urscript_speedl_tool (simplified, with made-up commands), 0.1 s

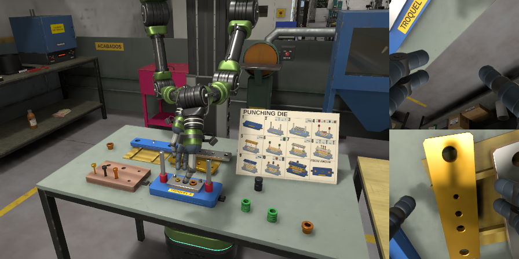R -71 581 1124, -1 100 1, 53 0 85, 81, tips 0 -50 146, 12 49 147, -12 49 147. L -45 489 786, -24 97 -1, 26 5 -96, 51, tips 0 35 145, 12 -34 146, -12 -34 147. Base. Camera 1540, -1 40 92, 100 2 0

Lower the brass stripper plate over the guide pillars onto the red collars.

right: speedl(in_tool([-0.105, 0.001, 0.042, -0.01, -0.01, -0.07]), a=5)
right: rq_move(90)
right: set_thumb([0.000, 0.000, 0.000])
right: set_index([0.000, 0.000, 0.000])
right: set_middle([0.000, 0.000, 0.000])
left: speedl(in_tool([0.192, 0.119, 0.040, -0.12, 0.20, -0.61]), a=5)
left: rq_move(150)
left: set_thumb([0.000, 0.000, 0.000])
left: set_index([0.000, 0.000, 0.000])
left: set_middle([0.000, 0.000, 0.000])
set_base([0.000, 0.000, 0.00])
